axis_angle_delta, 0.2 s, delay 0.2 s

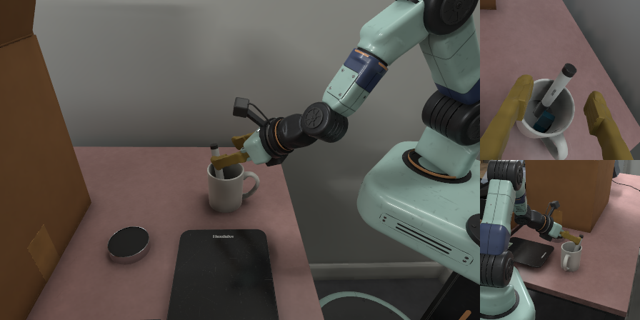R 383 236 142, 82 6 -57, 17 -98 14, 60. Camera 26 606 464, 55 -62 -55, -74 -68 3

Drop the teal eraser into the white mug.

position: -0.3 0.0 5.6; rotation: 0.21 0.97 0.12 12.0; gripper: 7.0
